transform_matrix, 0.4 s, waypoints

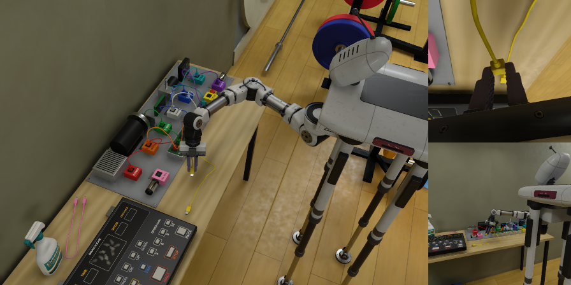R 683 276 951, -16 37 -92, -91 -41 -1, 17. Base. Camera 209 1309 2415, 23 -62 -75, -92 -39 4
matrix: 0.374 -0.914 -0.156 0.683 -0.836 -0.405 0.371 0.276 -0.402 -0.008 -0.916 0.951; gripper: 0.017
base: 0.000 0.000 0.000

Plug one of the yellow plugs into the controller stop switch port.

matrix: 0.697 -0.717 -0.025 0.687 -0.716 -0.697 0.029 0.191 -0.038 -0.003 -0.999 0.971; gripper: 0.000
base: 0.000 0.001 0.000
